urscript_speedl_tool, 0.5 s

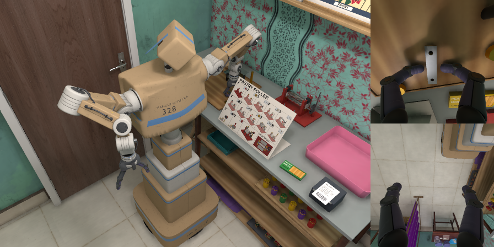R -246 1116 817, 0 100 0, 80 0 60, 126, tips 0 -74 146, 0 74 147. L 297 1339 1661, 0 100 1, 89 0 46, 30, tips 0 23 130, 0 -23 130. Base. Camera 1345, -1 69 72, 100 2 0

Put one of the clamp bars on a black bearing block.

speedl(in_tool([0.000, 0.002, -0.001, 0.00, 0.00, 0.00]), a=5) # right
rq_move(0) # right
set_thumb([0.000, 0.000, 0.000]) # right
set_index([0.000, 0.000, 0.000]) # right
speedl(in_tool([0.000, 0.001, -0.013, 0.00, 0.00, 0.00]), a=5) # left
rq_move(253) # left
set_thumb([0.000, -0.023, -0.009]) # left
set_index([0.000, 0.033, -0.013]) # left
set_base([0.000, 0.000, 0.000])
